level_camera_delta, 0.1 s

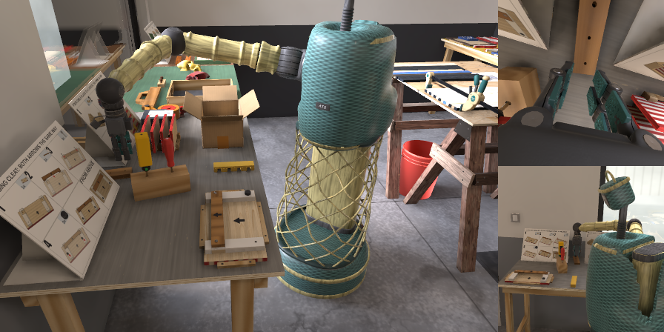R -451 597 1103, 2 100 0, -10 0 99, 34. Base. Camera 695, 0 51 86, 100 0 0

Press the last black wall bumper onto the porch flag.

R437510489500500501500 B500500500
